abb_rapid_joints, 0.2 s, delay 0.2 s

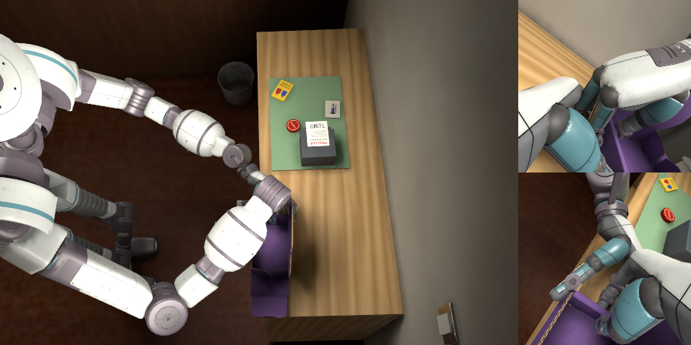R joints 64 22 -49 91 52 -92 -41, 698 -53 850, 7 -40 -91, 6 92 -40, 7, tips 20 41 154, 30 68 154, 6 69 154. L joints 37 27 -39 93 85 -22 29, 692 -56 842, -2 -97 -23, -100 1 6, 119, tips 21 14 152, 29 -128 154, 6 -126 155. Torso joints 504. Base. Camera 687 -597 2393, -2 42 -91, 100 -2 -3
T_ROB_R: MoveAbsJ [64.0,22.3,-48.9,91.1,52.3,-92.1,-41.2], vmax, fine, tool0;
T_ROB_R: g_MoveTo 6.6;
T_ROB_R: Set_thumb [20.2,41.5,153.9];
T_ROB_R: Set_index [29.9,68.3,154.2];
T_ROB_R: Set_middle [5.7,68.7,153.8];
T_ROB_L: MoveAbsJ [37.3,26.5,-38.6,92.7,84.7,-22.2,29.4], vmax, fine, tool0;
T_ROB_L: g_MoveTo 119.0;
T_ROB_L: Set_thumb [21.3,13.7,151.8];
T_ROB_L: Set_index [29.4,-127.8,154.1];
T_ROB_L: Set_middle [6.4,-126.1,155.0];
Set_torso [504.1];
Set_base [0.0,0.0,0.0];

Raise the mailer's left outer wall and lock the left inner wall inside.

T_ROB_R: MoveAbsJ [64.1,22.2,-49.0,91.0,52.2,-92.2,-41.2], vmax, fine, tool0;
T_ROB_R: g_MoveTo 10.0;
T_ROB_R: Set_thumb [20.3,39.8,153.8];
T_ROB_R: Set_index [29.6,69.6,154.3];
T_ROB_R: Set_middle [5.3,70.3,153.8];
T_ROB_L: MoveAbsJ [37.3,26.5,-38.7,92.6,84.5,-22.2,29.6], vmax, fine, tool0;
T_ROB_L: g_MoveTo 105.5;
T_ROB_L: Set_thumb [20.4,-3.5,155.8];
T_ROB_L: Set_index [30.0,-117.2,157.3];
T_ROB_L: Set_middle [6.2,-115.7,155.6];
